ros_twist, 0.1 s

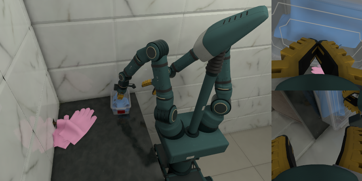R 326 204 168, 20 61 -76, 24 73 64, 71. L 373 402 93, 10 22 -97, -99 12 -7, 0. Camera -624 519 1003, 74 -18 -65, -22 -97 1

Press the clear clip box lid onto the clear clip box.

right_twist: {linear: {x: 0.000, y: 0.000, z: 0.000}, angular: {x: 0.00, y: 0.00, z: 0.00}}
right_gripper: {position: 0.071}
left_twist: {linear: {x: 0.010, y: 0.005, z: 0.078}, angular: {x: 0.00, y: 0.00, z: 0.00}}
left_gripper: {position: 0.000}
